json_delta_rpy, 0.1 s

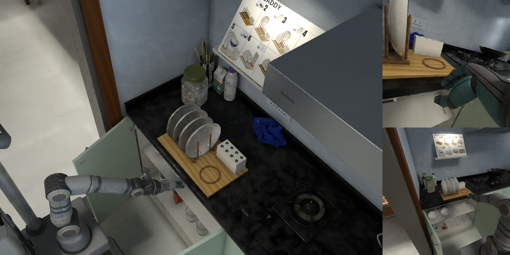R 530 -122 830, 54 20 -81, 66 -70 27, 24, tips 13 21 105, 18 57 105, 4 57 105. Base. Camera 35 -887 2323, 39 51 -77, 80 -60 0

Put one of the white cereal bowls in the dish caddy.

{"arm": {"position": {"x": 0.8, "y": 0.5, "z": -10.2}}}
